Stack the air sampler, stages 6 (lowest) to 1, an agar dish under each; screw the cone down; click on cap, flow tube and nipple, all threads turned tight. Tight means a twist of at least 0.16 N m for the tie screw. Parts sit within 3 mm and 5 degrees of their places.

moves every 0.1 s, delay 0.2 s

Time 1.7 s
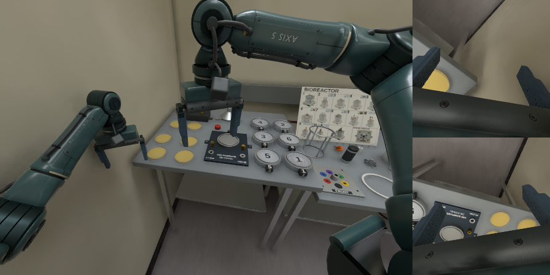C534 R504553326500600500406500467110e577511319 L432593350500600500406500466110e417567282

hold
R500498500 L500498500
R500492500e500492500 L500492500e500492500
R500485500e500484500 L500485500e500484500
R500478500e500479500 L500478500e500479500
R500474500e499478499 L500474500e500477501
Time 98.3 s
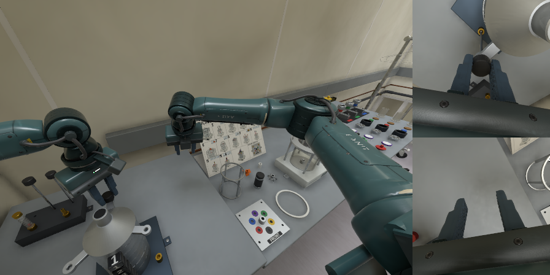C534 R483591361494594534598500518042e560541331 L435590314498600502441500419024e384532260

L500501500499559501500
L500501500500559501500
L500501500500558501500e500501500
L500500500499554501500
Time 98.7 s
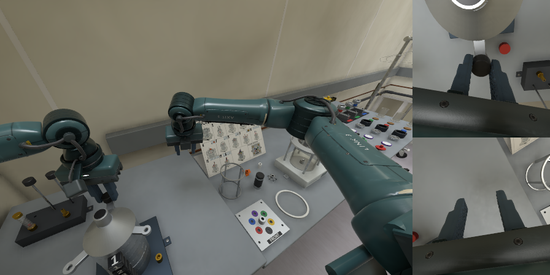C534 R483591361494594534598500518042e560541330 L435591314499600502400499492024e383534259

L501498500500534501500
L501497500500513501500
L501496500
hold
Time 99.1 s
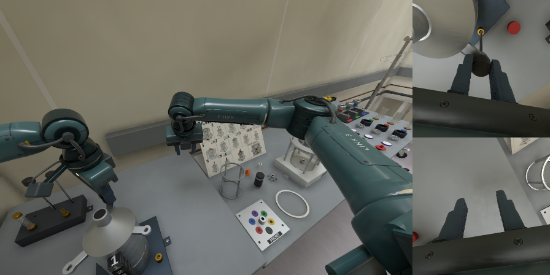C534 R483591360494594534598500518042e560541330 L435591314499600502415498552024e383534259

hold
L501499500500500500500
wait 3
L500500500
hold
hold
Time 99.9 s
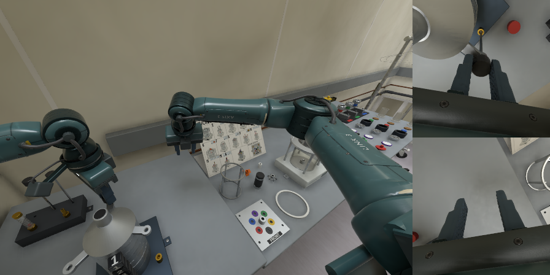C534 R483591361494594534598500518042e560541330 L435591314499600502415498553024e383535259

hold
L501498500500498500510
L501497500500493500508
L501498500500473500500
L500502500500453500500
L500503501500443500500
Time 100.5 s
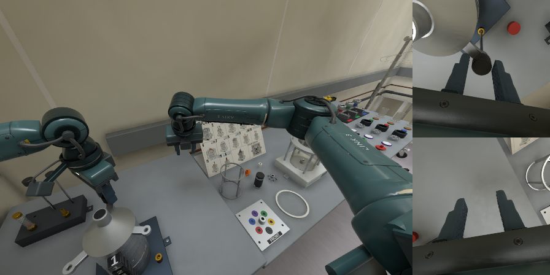C534 R483591360494594534598500518042e560541330 L435590314499600502410498544032e383534259

L500502500500441500500e501497501
L500501500500441500500
L500500500500441500500
L500500500500441500500e501496500
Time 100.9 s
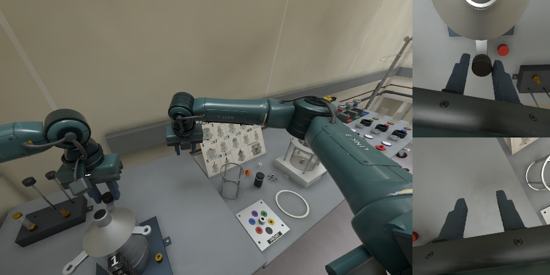C534 R483591361494594534598500518042e560541330 L435591314498600501407499464032e383534260

L500500500500440500500
L500500500501440500500
L500500500501441500500
L499500500500441500500e500495499
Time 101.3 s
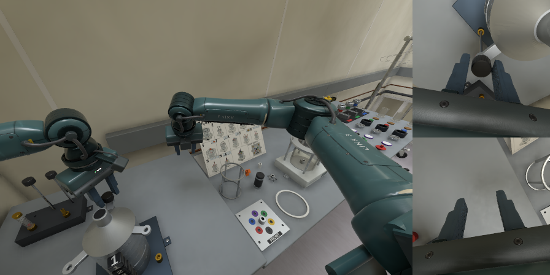C534 R483591360494594534598500518042e560541330 L435591314499600501469500405032e384532260

L500500500500441500500
L500499500501441500500
L500500500501441500500
L500500500500441500500e501495500
